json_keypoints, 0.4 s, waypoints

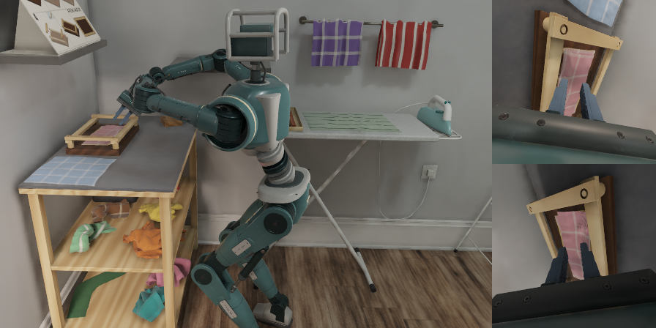R 678 -181 126, 62 19 -76, -73 -22 -65, 22. L 630 -24 126, 61 20 -77, 73 23 64, 22. Base. Camera -397 1448 660, 27 -88 -39, -95 -31 3
{"right": {"points": [603.3, -204.1, 217.6, 693.0, -176.3, 140.1, 662.6, -185.7, 112.8]}, "left": {"points": [556.6, -47.9, 218.3, 644.9, -19.6, 139.3, 614.2, -29.4, 112.6]}, "base": [0.0, 0.0, 0.000]}

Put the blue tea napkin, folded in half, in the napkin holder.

{"right": {"points": [595.1, -193.3, 222.1, 684.6, -165.5, 143.0, 646.2, -177.3, 111.8]}, "left": {"points": [552.7, -36.0, 220.8, 641.9, -7.2, 141.6, 603.6, -19.3, 110.4]}}
